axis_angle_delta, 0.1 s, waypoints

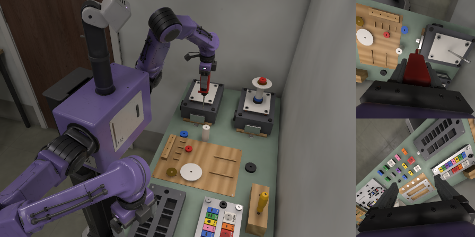R 369 -329 373, 0 0 -100, 29 96 0, 94. L 244 471 289, 0 0 -100, -21 98 0, 46. Base. Camera 630 -636 1092, -32 68 -66, 90 44 1

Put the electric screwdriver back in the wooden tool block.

right position: 0.0 -0.1 0.0; rotation: -0.04 0.23 0.97 0.3
left position: 9.3 -8.1 -0.5; rotation: -0.12 -0.10 -0.99 2.1; gripper: 3.6
base: 0.0 0.0 0.0
